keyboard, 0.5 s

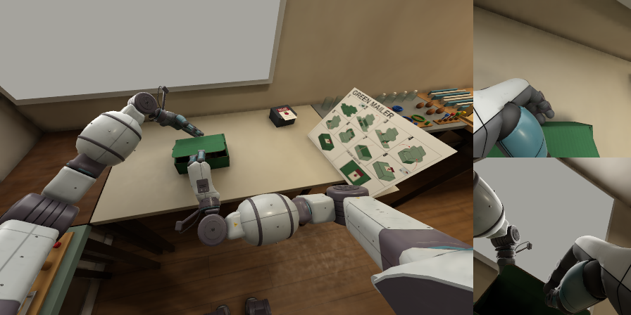R -140 456 370, -19 38 91, -7 -93 37, 0, tips 19 52 153, 30 66 155, 5 64 155. L -182 509 575, 84 46 -29, 15 -71 -69, 79, tips 21 -8 153, 30 -108 155, 6 -108 154. Base. Head -10 50. Camera 618, 0 77 64, 100 0 0

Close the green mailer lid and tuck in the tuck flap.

R> a1 f1 w4
